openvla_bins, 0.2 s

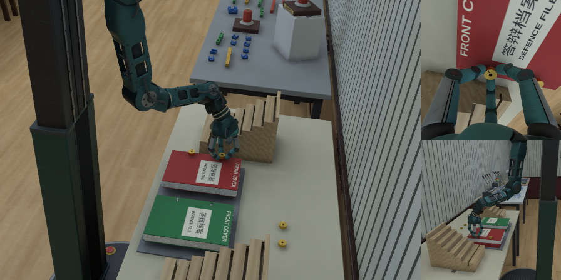R 40 50 1829, -6 82 57, -92 -26 28, 22, tips 0 -20 152, 16 9 153, -16 9 152. Base. Camera 1900, 6 -82 -57

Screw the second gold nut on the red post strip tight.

128 128 128 123 202 179 7 128 137 124 118 122 121 138 122 122 128 128 128
